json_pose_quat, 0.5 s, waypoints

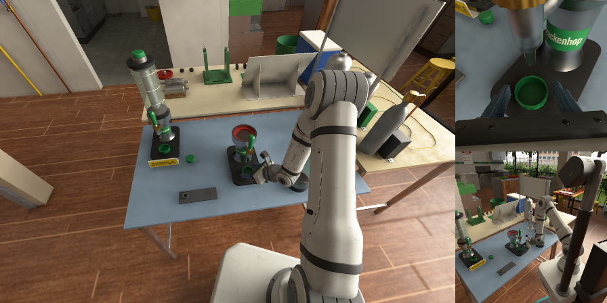R 515 209 807, 36 67 -64, 88 -48 0, 68. Base. Camera -1 171 1544, 62 17 -76, 26 -96 0
{"arm": {"position": [0.515, 0.209, 0.807], "rotation": [0.218, -0.779, -0.463, -0.362], "gripper": 0.068}, "base": [0.000, 0.000, 0.000]}

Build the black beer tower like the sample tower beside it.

{"arm": {"position": [0.478, 0.180, 0.858], "rotation": [0.212, -0.781, -0.479, -0.340], "gripper": 0.107}}
